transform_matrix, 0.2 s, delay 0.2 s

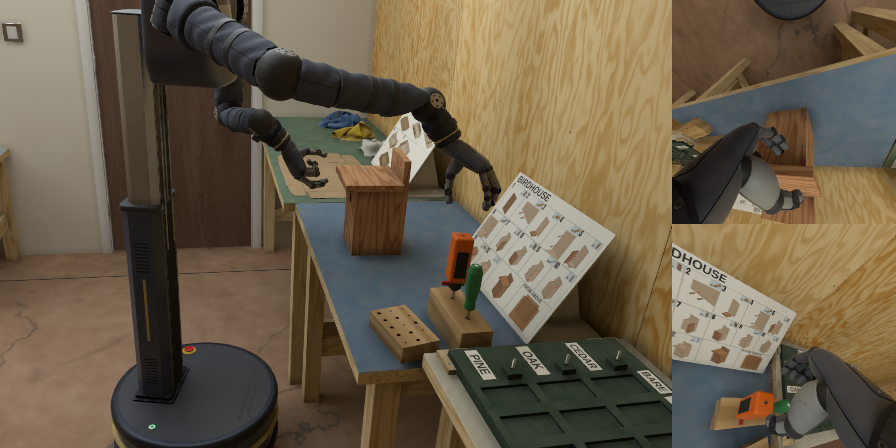R 713 -347 302, 1 -5 -100, 98 -20 2, 60, tips 14 9 124, 21 84 126, 4 84 125, -13 85 122, -28 87 109. L 373 67 221, 88 45 -17, -6 45 89, 60, tips 15 -9 124, 24 -84 125, 6 -84 125, -10 -40 66, -22 -40 59. Base. Camera 468 -1525 723, -3 92 -39, 100 5 6
right matrix: 0.204 0.979 0.011 0.713 0.978 -0.203 -0.047 -0.347 -0.044 0.020 -0.999 0.302; gripper: 0.060; thumb: 0.014 0.009 0.124; index: 0.021 0.084 0.126; middle: 0.004 0.084 0.125; ring: -0.013 0.085 0.122; little: -0.028 0.087 0.109
left matrix: -0.479 -0.062 0.876 0.373 0.768 0.453 0.452 0.067 -0.425 0.889 -0.170 0.221; gripper: 0.060; thumb: 0.015 -0.009 0.124; index: 0.024 -0.084 0.125; middle: 0.006 -0.084 0.125; ring: -0.010 -0.040 0.066; little: -0.022 -0.040 0.059
base: 0.000 0.000 0.000

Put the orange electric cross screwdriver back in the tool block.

left matrix: -0.665 -0.132 0.735 0.346 0.581 0.528 0.620 0.142 -0.470 0.839 -0.274 0.220; gripper: 0.059; little: -0.022 -0.040 0.060
